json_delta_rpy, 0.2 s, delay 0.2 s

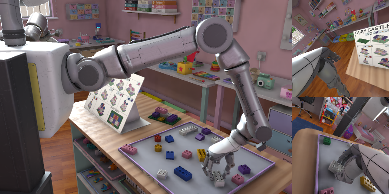R 77 -667 33, 0 0 -100, -12 99 0, 25, tips 15 30 134, 25 71 135, 6 71 135, -11 43 69. L 552 106 315, 0 0 -100, -100 0 0, 104, tips 9 10 133, 25 -112 135, 6 -113 135, -11 -113 131. Base. Camera -726 -490 634, 93 10 -36, 10 -99 0

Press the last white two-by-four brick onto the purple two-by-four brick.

{"right": {"position": {"x": -0.7, "y": 0.2, "z": 9.3}, "grip": 0.10, "thumb": {"thumb_x": 0.0, "thumb_y": 0.3, "thumb_z": 1.0}, "ring": {"ring_x": 0.0, "ring_y": 0.1, "ring_z": -1.9}}}
